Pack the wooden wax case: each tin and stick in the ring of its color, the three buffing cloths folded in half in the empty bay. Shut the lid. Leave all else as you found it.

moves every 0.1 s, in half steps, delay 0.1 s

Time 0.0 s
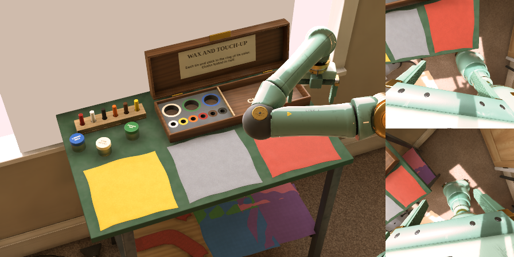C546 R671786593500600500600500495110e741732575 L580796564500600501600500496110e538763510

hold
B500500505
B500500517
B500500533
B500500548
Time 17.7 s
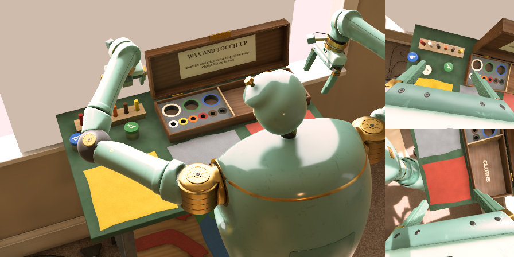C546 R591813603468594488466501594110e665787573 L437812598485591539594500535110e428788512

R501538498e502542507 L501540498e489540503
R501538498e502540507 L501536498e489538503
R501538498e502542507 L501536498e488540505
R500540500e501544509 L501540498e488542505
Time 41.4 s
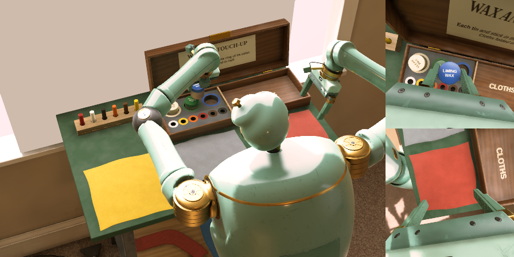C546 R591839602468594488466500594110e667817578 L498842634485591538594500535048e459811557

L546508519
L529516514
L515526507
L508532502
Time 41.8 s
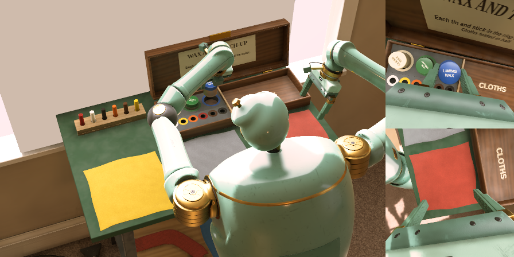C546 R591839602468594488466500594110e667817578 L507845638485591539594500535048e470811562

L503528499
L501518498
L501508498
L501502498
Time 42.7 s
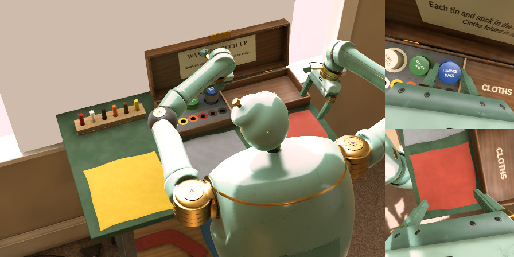C546 R591839602468594488466500594110e667817578 L508852638486591539594500535048e470815562

L501516498
L501516498
L501516498
L501514498
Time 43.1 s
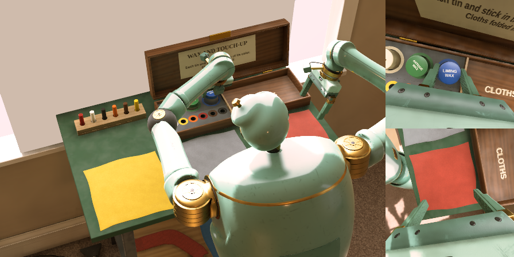C546 R591839602468594488466500594110e667817578 L508856638486591539594500535048e470818562

L501512498
hold
hold
hold
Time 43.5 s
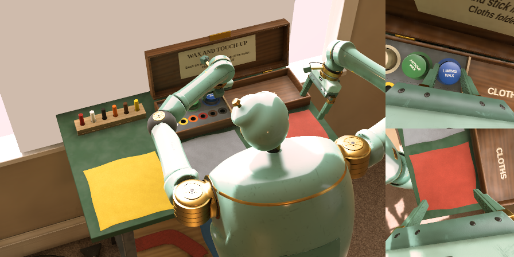C546 R591839602468594488466500594110e667817578 L508859638485591539594500535048e470819562

L500498500502500501515
L500500500502500501506
L501500498
hold
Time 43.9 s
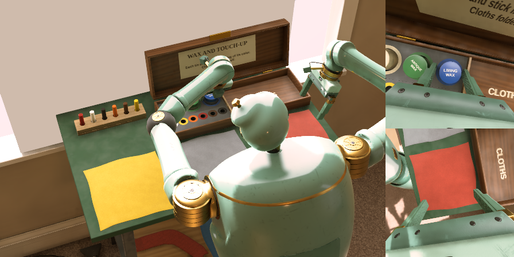C546 R591839602468594488466500594110e667817578 L507859638485591540594500535054e469819562

hold
hold
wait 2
L501486498
L501474498
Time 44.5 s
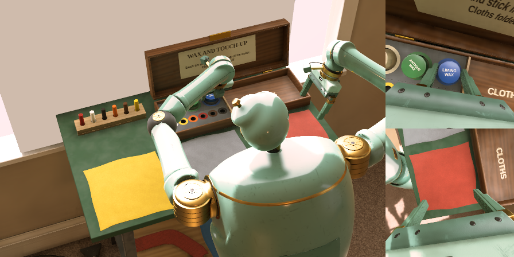C546 R591839602468594488466500594110e667817578 L508859638485591540594500535054e470819562

L500460500
L496450499500500500503
L485450495
L469456492500500500496
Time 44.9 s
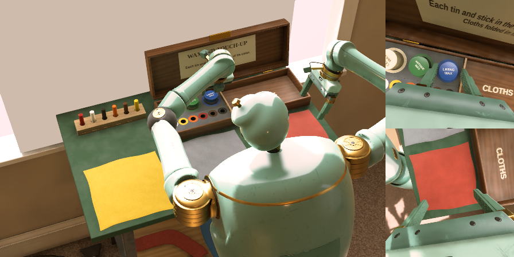C546 R591839602468594488466500594110e667817578 L507851638485591540594500535054e470815562

L442474485
L416492481500500500492
L404500477
L403500475
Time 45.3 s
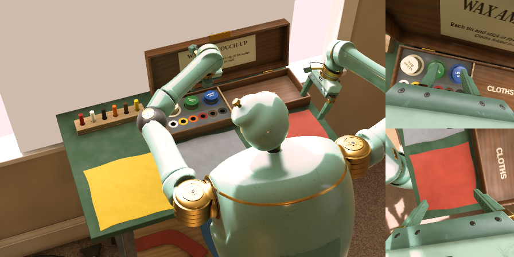C546 R591839602468594488466500594110e667817578 L495845635486590540594500535046e460813558

L405500475498500499497
L404500477498498499494
L402498477
L402498477499500502497
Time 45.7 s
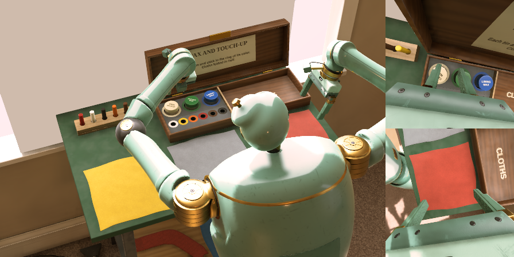C546 R591839602468594488466500594110e668817578 L473845630486591540594499535040e445815549

L404500477
L404500477500500500497
L404498477
L402498477500498500497
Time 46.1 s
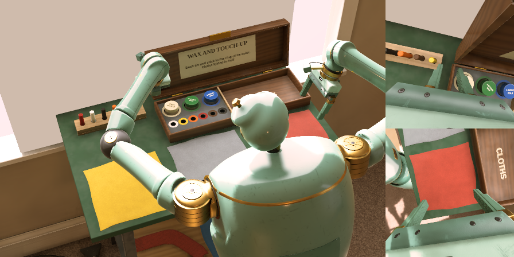C546 R591839602468594488466500594110e668817578 L452845626486591540594500535034e435817539

L405500475
L402498477500500500497
L406498478
L413500478
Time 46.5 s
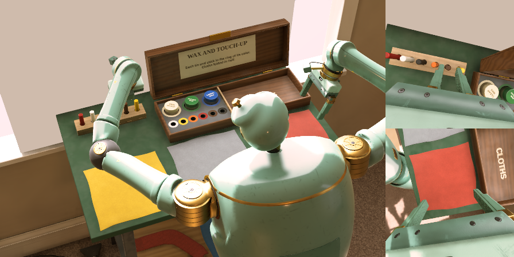C546 R591839602468594488466500594110e667817578 L430845621486591540594499535028e429819531

L427506480499500502500
L446514486
L471524493
L492532498500500500503
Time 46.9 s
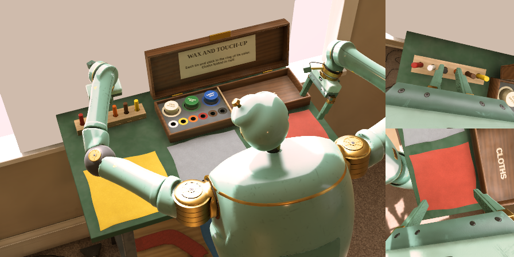C546 R591839602468594488466500594110e667817578 L414847617486591539594499535028e426820527

L501532498
L501528498500500500495
L501522498
L503516499
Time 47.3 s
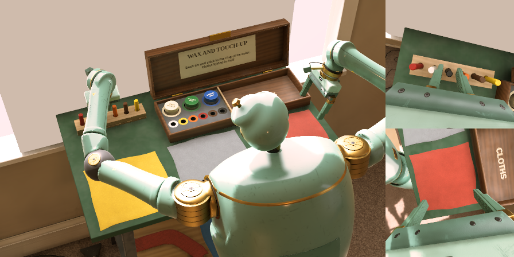C546 R591839602468594488466500594110e667817578 L412854617486591539594499535027e426824526

L503510499
hold
hold
L498498499500498500482
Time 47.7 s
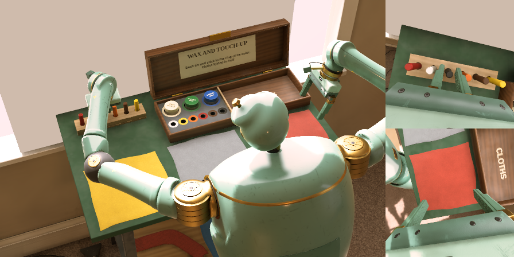C546 R591839602468594488466500594110e667817578 L413856617486591539594499535026e425825525

hold
hold
hold
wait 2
L501486498
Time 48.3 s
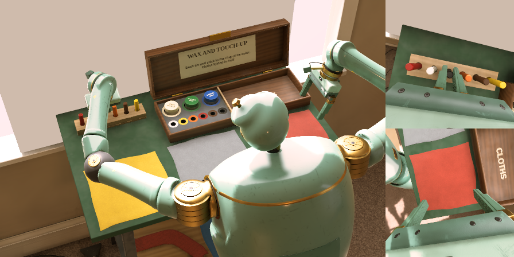C546 R591839602468594488466500594110e667817578 L412856617486591539594499535014e426825525

L501474498
L501468498
L502466501501500503500
L502458501
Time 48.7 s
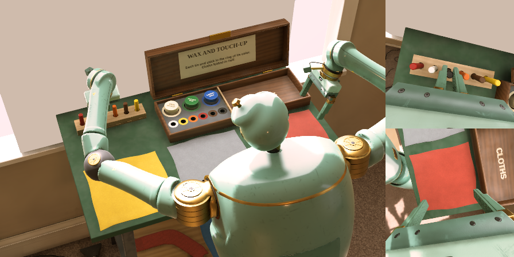C546 R591839602468594488466500594110e667817578 L412852616486591539594499535014e426823526

L504454495500500500500
L514458483
L527468469
L547482454
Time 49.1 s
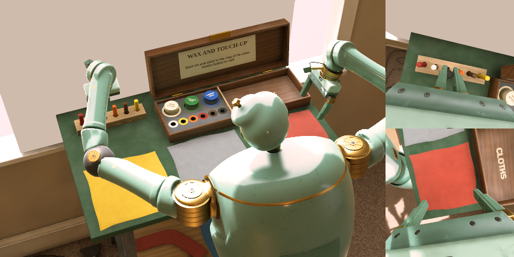C546 R591839602468594488466500594110e667817578 L414843615485590540594500535014e425819526

L564494447
L578500462
L589500485
L599502507
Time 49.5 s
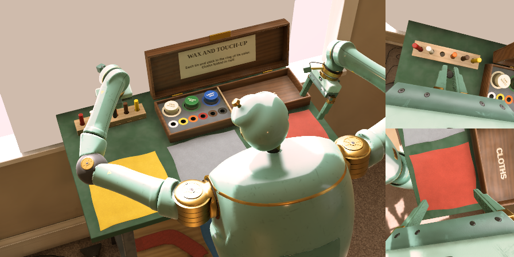C546 R591839602468594488466500594110e667817578 L427841606484590540594500535014e422818518

L599500518
L603500521
L603500521
L601498520
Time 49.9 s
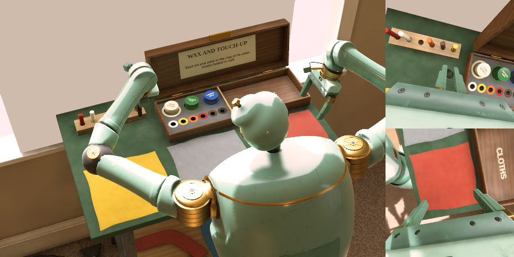C546 R591839602468594488466500594110e667817578 L449841609485591539594500535014e426816527

L598498522
L600498522
L601498520
L601498520
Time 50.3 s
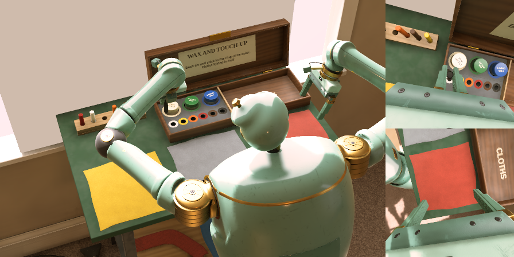C546 R591839602468594488466500594110e667817578 L471841614485591539593501535014e435812539

L600498522
L600498522
L596498521
L591498519e567496541
